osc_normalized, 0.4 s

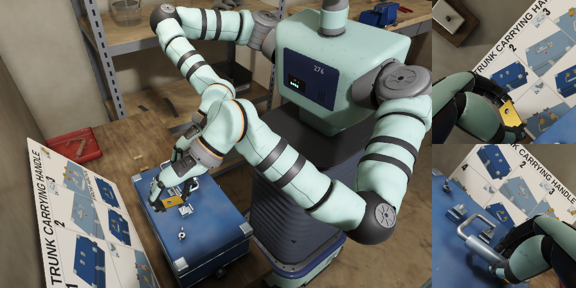R 497 -39 158, 12 12 -99, 99 -10 11, 12, tips 13 27 104, 18 52 105, 3 53 105. L 609 103 247, 17 -4 -99, -98 7 -17, 35, tips 13 -14 105, 20 -62 105, 6 -62 105. Base. Camera 729 442 690, -42 -63 -65, -82 57 -2

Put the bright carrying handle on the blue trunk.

[-0.047, 0.308, -0.083, -0.008, 0.001, 0.032, 1.00, 0.000, 0.000, 0.000, 0.000, 0.000, 0.000, 0.000, 0.000, 0.000, 0.000, 0.003, 0.000, 0.000, 0.000, 0.000, 0.50, 0.000, 0.000, 0.000, 0.000, 0.000, 0.000, 0.000, 0.000, 0.000, 0.000, 0.000, 0.000]
